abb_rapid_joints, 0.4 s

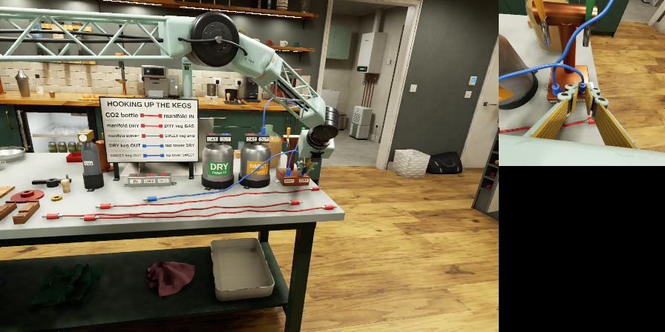R joints -18 81 43 -125 -49 82, 1083 551 84, 11 68 -73, 99 -16 0, 17. Torso joints 225. Camera 613 -580 497, 18 93 -33, 98 -18 5
MoveAbsJ [-17.5,81.0,42.5,-125.2,-48.9,82.0], vmax, fine, tool0;
g_MoveTo 17.3;
Set_torso [225.0];

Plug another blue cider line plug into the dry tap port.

MoveAbsJ [-17.5,82.3,41.4,-125.3,-48.7,82.0], vmax, fine, tool0;
g_MoveTo 0.0;
